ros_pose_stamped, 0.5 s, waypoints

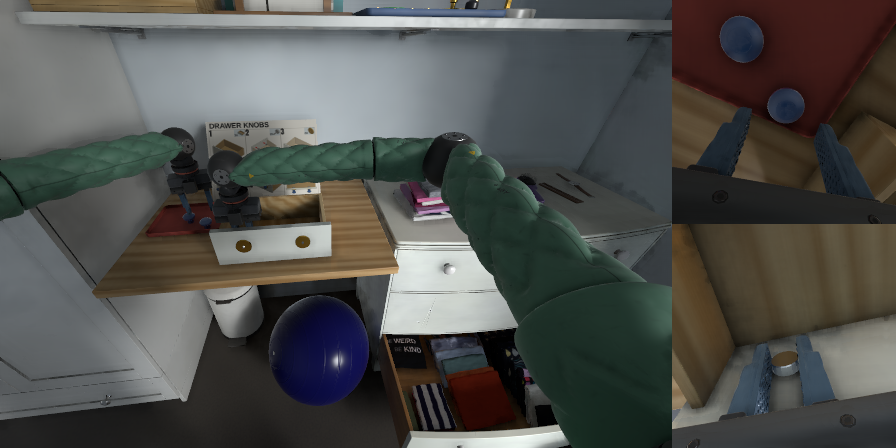R 778 67 68, 0 0 -100, -15 -99 0, 22. L 959 204 80, 0 -1 -100, 11 -99 1, 56. Base. Camera 152 -22 533, 78 -22 -58, -27 -96 0
right_pose: {position: {x: 0.7777, y: 0.0666, z: 0.0682}, orientation: {x: 0.997, y: -0.073, z: 0.002, w: 0.001}}
right_gripper: {position: 0.0223}
left_pose: {position: {x: 0.9589, y: 0.2040, z: 0.0804}, orientation: {x: 0.999, y: 0.054, z: -0.001, w: 0.003}}
left_gripper: {position: 0.0559}
base: {forward: 0.0000, left: 0.0000, turn_left: 0.000}

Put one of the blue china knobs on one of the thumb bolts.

right_pose: {position: {x: 0.7776, y: 0.0667, z: 0.0684}, orientation: {x: 0.997, y: -0.073, z: 0.002, w: 0.001}}
right_gripper: {position: 0.0003}
left_pose: {position: {x: 0.9601, y: 0.2011, z: 0.0303}, orientation: {x: 0.999, y: 0.054, z: 0.000, w: 0.000}}
base: {forward: 0.0000, left: 0.0001, turn_left: 0.001}
